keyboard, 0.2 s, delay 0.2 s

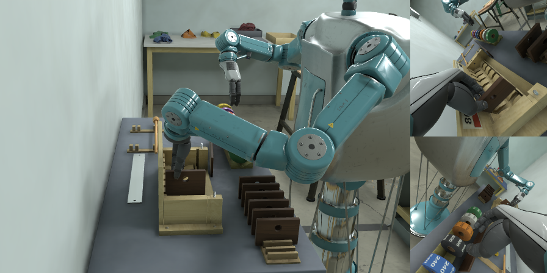R 111 427 1592, 0 100 0, 10 0 -100, 40, tips 15 19 124, 24 74 125, 6 74 125. L -57 468 1050, -12 99 1, 7 2 -100, 7, tips 15 -34 124, 23 -56 125, 7 -55 125. Base. Camera 601, 1 34 94, 100 -3 0

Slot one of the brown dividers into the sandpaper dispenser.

L> f4 x7
